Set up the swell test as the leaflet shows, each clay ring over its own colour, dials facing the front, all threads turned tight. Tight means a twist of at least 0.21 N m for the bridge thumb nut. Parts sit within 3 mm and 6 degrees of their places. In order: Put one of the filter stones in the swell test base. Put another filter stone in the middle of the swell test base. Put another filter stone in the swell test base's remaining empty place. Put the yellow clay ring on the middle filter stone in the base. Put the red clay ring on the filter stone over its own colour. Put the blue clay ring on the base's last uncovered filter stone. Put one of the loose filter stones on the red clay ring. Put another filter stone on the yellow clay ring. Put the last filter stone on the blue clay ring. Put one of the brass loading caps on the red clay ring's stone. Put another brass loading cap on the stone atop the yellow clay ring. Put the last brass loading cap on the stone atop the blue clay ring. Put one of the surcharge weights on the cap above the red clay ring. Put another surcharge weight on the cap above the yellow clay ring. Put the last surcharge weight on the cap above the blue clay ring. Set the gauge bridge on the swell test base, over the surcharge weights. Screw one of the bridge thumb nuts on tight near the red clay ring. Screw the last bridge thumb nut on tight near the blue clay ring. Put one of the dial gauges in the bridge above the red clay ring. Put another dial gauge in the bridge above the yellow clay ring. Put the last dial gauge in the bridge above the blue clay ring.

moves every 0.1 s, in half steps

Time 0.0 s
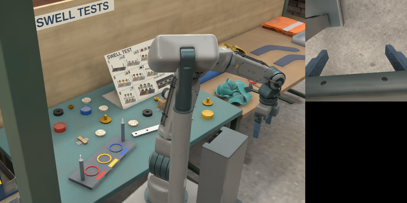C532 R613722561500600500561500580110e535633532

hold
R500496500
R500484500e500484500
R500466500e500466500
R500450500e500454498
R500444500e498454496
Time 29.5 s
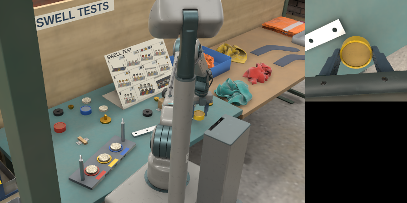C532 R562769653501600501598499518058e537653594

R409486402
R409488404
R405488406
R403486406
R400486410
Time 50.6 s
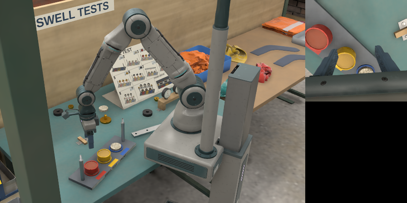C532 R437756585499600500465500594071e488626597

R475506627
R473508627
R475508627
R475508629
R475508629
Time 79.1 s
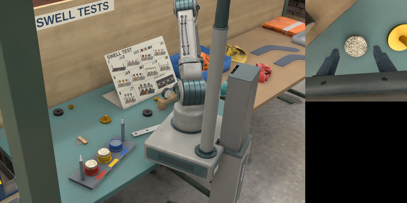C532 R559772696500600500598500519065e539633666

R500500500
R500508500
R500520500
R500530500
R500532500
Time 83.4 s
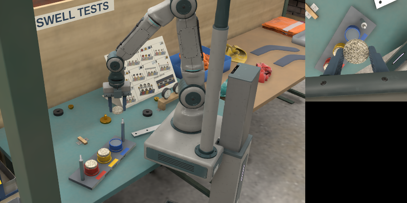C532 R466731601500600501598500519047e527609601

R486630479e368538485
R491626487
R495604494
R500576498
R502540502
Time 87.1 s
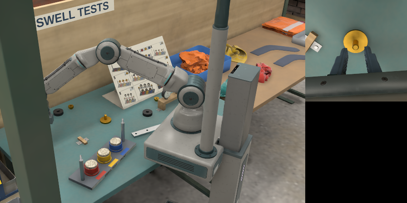C532 R385767602500600501500499600031e459664612

hold
hold
hold
R500516500
R500532500
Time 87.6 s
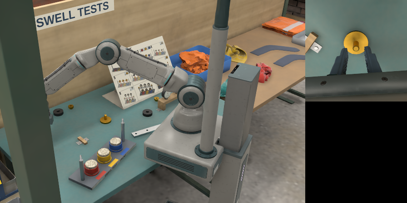C532 R384769602500600501499499600031e459664612

R500544500
R500538500
R500524500
hold
R500500500
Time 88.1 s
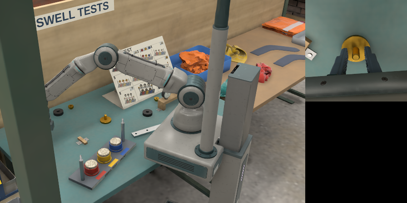C532 R384776602500600501499499600031e457669612

R500498500500500500475
hold
hold
hold
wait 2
R513478491
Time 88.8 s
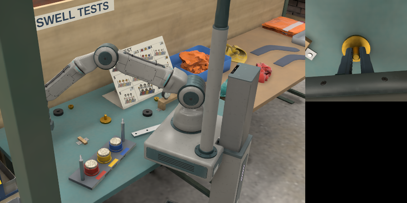C532 R384776602500600501499499600013e457669612

R528454479e520452502
R557438459
R581440441
R596448425
R600454423
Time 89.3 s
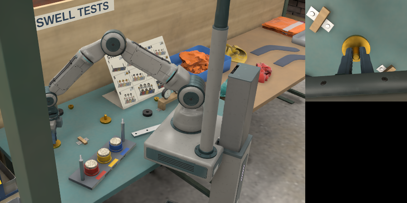C532 R399764591499600501499499600013e466650609

R602460425
R602460425
R602462425
R602464423
R602472423
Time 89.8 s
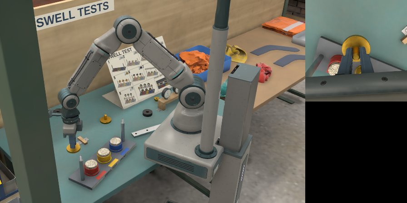C532 R424754572499600501499499600013e480633598

R600480425
R581502441
R557518459
R527520482
R509508493
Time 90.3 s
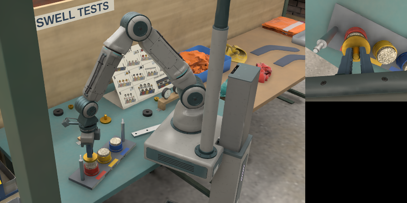C532 R442755558500600501499499600013e487628590

hold
hold
hold
R500514500
R500528500
R500532500
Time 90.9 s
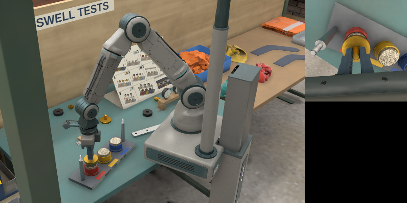C532 R442757558500600500499500600013e486629589

R500526500
R502518500
R500512500500500500511
hold
hold
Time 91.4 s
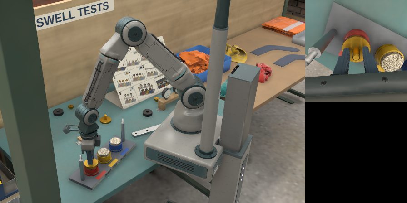C532 R442763558500600500499500600024e483632588

hold
hold
R500500502
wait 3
R500470500
R500438504
R502408524
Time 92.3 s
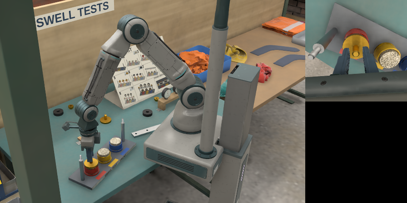C532 R442757558500600500499500600024e486628589

R505404552
R503428586
R506462612
R505496626
R505514628500500498503
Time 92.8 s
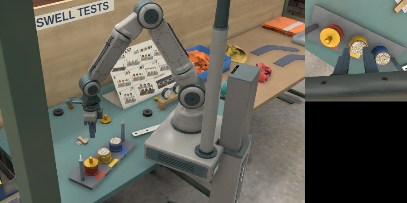C532 R443742580499600500499500600024e499619602

R505526628
R505528628500500500500e495508563
R505530628
R505530628
R505532626
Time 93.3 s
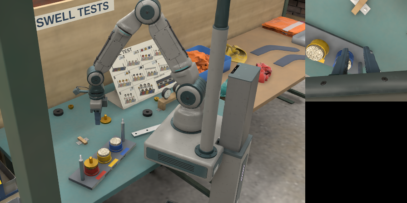C532 R444749612500600500499500600027e498621618

R505532626502500500503
R505532628
R505534626
R507540622
R504548614
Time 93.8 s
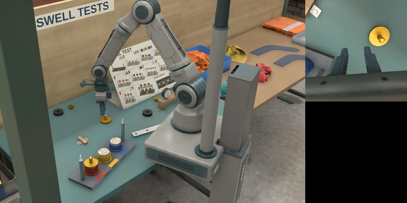C532 R446758644500600500499500600030e496628635

R504552588
R501552558
R500532526
R499512506
hold
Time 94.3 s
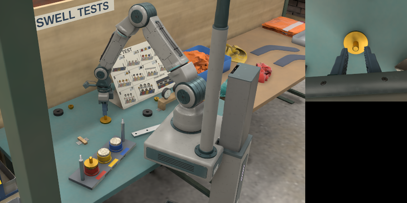C532 R447768658500600500499500600030e493635644

hold
R500500500
R502510500
R502526500
R500538500
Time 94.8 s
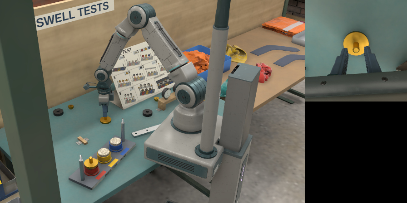C532 R447771657500600501499499600030e491637644

R498542500
R500530500
R502516500
hold
R500500500
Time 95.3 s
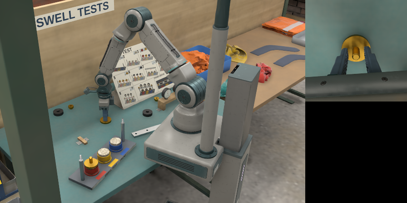C532 R447776657500600501499499600030e488641645

R500498500500500500476
hold
R500500500
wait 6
R498500500
hold
hold
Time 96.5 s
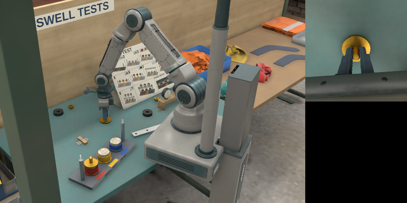C532 R447776657500600501499499600013e488641645

hold
R501480488
R503460470
R506444435
R508446407
R508452389
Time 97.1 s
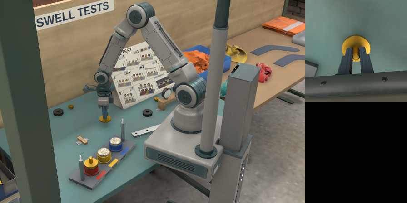C532 R447767646500600501499499600013e491632637

R510458383
R512464381
R512466383
R512468383
R512468381
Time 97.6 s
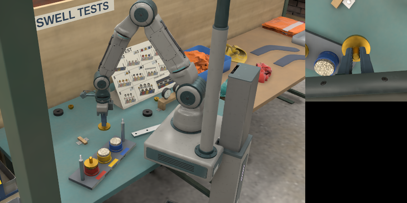C532 R450758616500600501499499600013e495623618

R512470381
R510472381
R510478381
R510486385
R510506409
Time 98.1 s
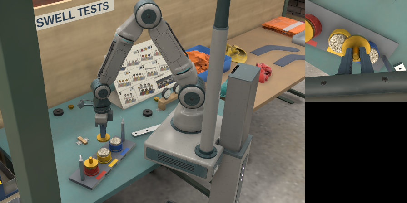C532 R452752589500600501499499600013e498620602

R507522437
R502520472
R499508490
hold
hold
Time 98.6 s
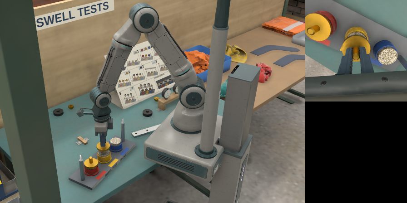C532 R453755578500600501499499600013e495622597

hold
R500512502
R502524502
R502530502
R500526500
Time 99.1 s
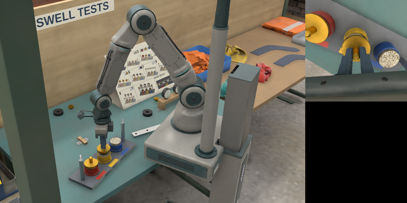C532 R453759578500600501499499600013e492624596

R500518500
R500512500500500500511
R500506500
hold
hold
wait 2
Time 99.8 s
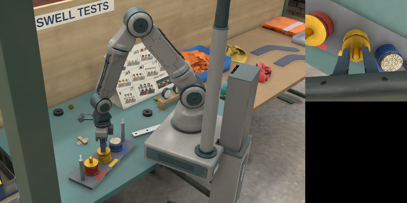C532 R453763578500600501499499600024e489625595

hold
hold
R502498500
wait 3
R500470500
R500438502e548466526
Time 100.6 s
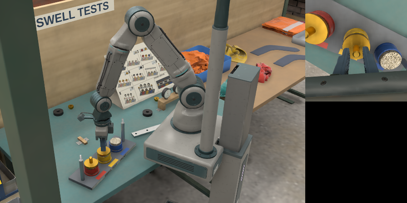C532 R453759578500600501499499600024e491624595

R505402510
R512388521
R522386542
R534400563
R546428588
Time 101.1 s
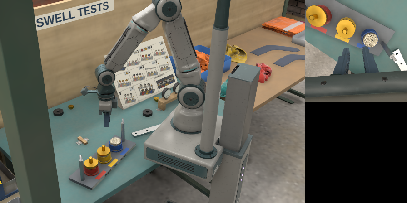C532 R457735586500600501499499600024e515612602

R553454604
R558482613
R558500617
R560510617
R562512615
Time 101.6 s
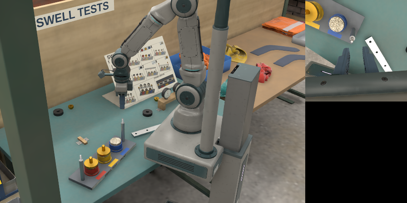C532 R473730616500600500499500600024e532608604

R568512613
R572512610500500500503
R576510608
R579512605
R583512601
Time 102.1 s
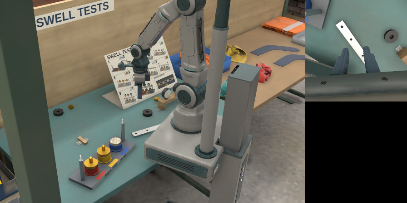C532 R492733643499600499499501600027e537607607

R585514599
R589512597
R594512592
R598512588
R600512586
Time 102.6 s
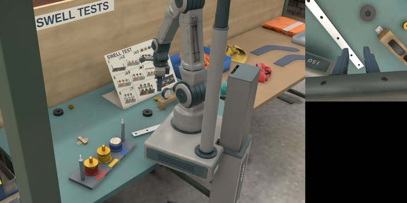C532 R516736665499600499499501600027e538608614

R604512583
R607512579
R611514573
R613514570
R614512566
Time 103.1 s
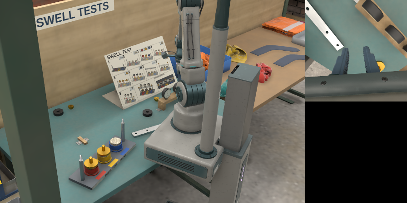C532 R543739684500600500499500600027e539611628

R616512562502500498503
R615516558
R613526556
R607544553
R599562550500500500500
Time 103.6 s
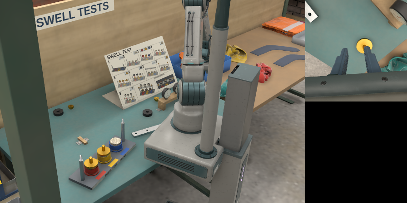C532 R569745697500600500499500600030e547618645

R580586539
R559600529
R531594515
R513572507
R500538502
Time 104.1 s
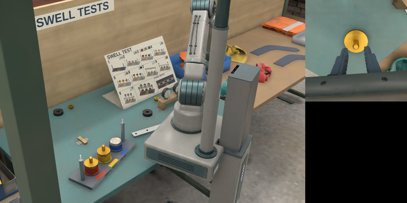C532 R583767703500600499499501600030e558632665

R498514500
hold
hold
hold
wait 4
R498516498
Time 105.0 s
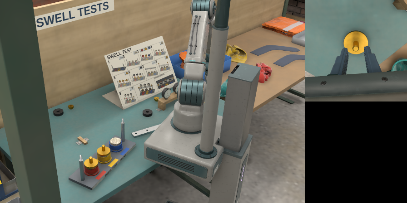C532 R582768703500600500499500600030e558633666

R498532498
R500542500
R500538502
R500524500
hold
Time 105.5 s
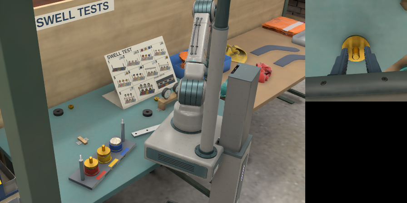C532 R582776703500600500499500600030e561638670

hold
R500500498500500500476
R500500500
hold
hold
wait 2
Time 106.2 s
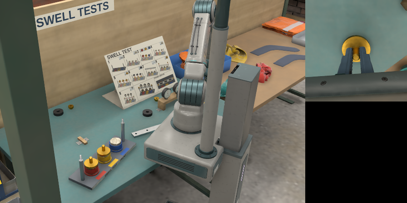C532 R582776703500600500499500600013e561638670

R498470498
R496438496
R487402491
R475386484
R456384476
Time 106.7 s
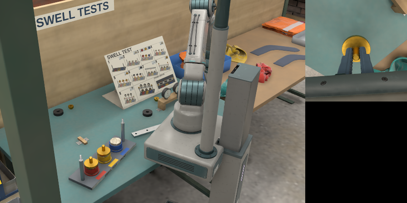C532 R581763702500600500499500600013e555627659

R439394463
R424412452
R411428446
R402446438
R396458435
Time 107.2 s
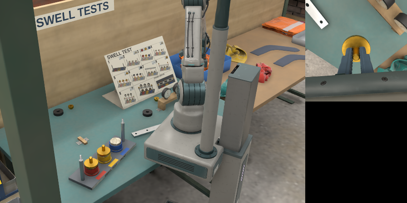C532 R560738690500600500499500600013e544613634

R396464433
R396466431
R397466429
R397466427
R401466424
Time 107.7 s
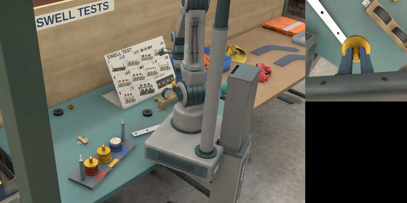C532 R536731674500600500499500600013e543608612

R403466420
R405466418
R405466418
R406466416
R408466414
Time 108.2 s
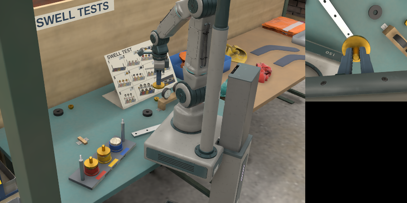C532 R512722654500600501499500600013e549607596

R412464411
R414464407
R414466407
R415466405
R417468403
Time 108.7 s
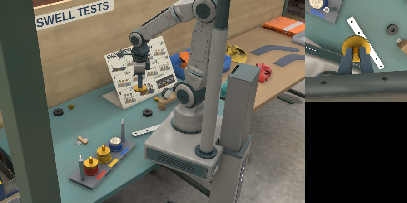C532 R489713629500600501499499600013e553608590

R419474399
R421498400
R423526404
R435562419
R448592436
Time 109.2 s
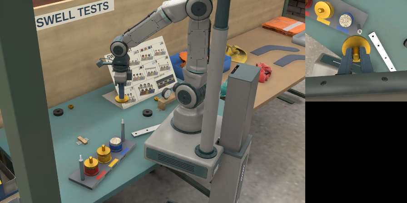C532 R470716606500600501499499600013e542607597

R464614455
R473622468
R482626479
R489620487
R495600492
